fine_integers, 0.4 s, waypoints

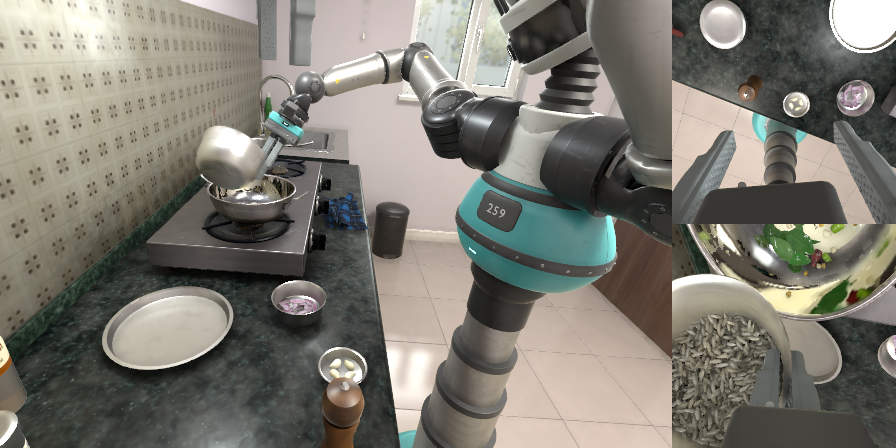R 310 -464 264, 57 6 -82, -69 58 -44, 6. L 398 -50 528, 0 0 -100, 0 -100 0, 80. Camera 525 307 529, -44 -78 -44, -89 46 8
30984,-46398,26446,-11889,22619,-2953,585,39799,-5044,52766,31403,29,19,8000

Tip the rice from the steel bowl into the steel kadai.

31008,-47444,26084,-8520,22485,-1560,0,39799,-5029,52772,31405,30,26,8000
